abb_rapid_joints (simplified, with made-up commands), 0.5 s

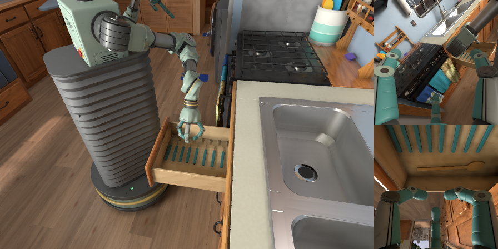R joints 69 -15 116 130 102 67 117, 181 -459 734, -30 -30 -91, 29 -93 21, 36, tips 0 -26 133, 23 13 133, -23 13 133. L joints 50 35 -12 125 -109 93 -127, 429 79 1138, 18 -93 -31, -98 -18 -2, 142, tips 0 82 147, 71 -41 147, -71 -41 147. Torso joints 329. Camera -178 -1016 1419, 40 63 -67, 83 -56 -3
T_ROB_R: MoveAbsJ [69.1,-15.2,116.1,129.6,101.6,66.7,117.2], v10, fine, tool0;
T_ROB_R: g_MoveTo 36.2;
T_ROB_R: Set_thumb [0.0,-26.0,132.9];
T_ROB_R: Set_index [22.7,12.8,132.9];
T_ROB_R: Set_middle [-22.6,13.3,132.7];
T_ROB_L: MoveAbsJ [49.6,34.6,-12.1,125.4,-108.6,92.8,-126.9], v10, fine, tool0;
T_ROB_L: g_MoveTo 142.1;
T_ROB_L: Set_thumb [0.0,82.0,146.6];
T_ROB_L: Set_index [71.1,-41.0,146.5];
T_ROB_L: Set_middle [-71.1,-41.0,146.5];
Set_torso [328.8];

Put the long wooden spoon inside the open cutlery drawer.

Stop;
